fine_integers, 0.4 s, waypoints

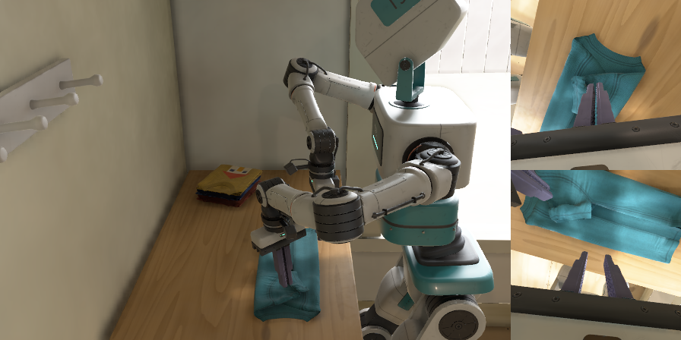R 288 45 120, 0 4 -100, 13 -99 -4, 33. L 380 186 62, -10 -7 -99, 82 56 -12, 5. Base. Camera 329 1361 887, 9 -91 -40, -100 -8 -4
28783,4525,12042,-30909,-2044,-44,3265,38048,18649,6156,-14339,-27246,1623,462,0,0,0

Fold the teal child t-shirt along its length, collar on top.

28793,4515,12047,-30910,-2043,-43,3265,37529,18468,2201,-14937,-26907,1627,731,-19,1,-1
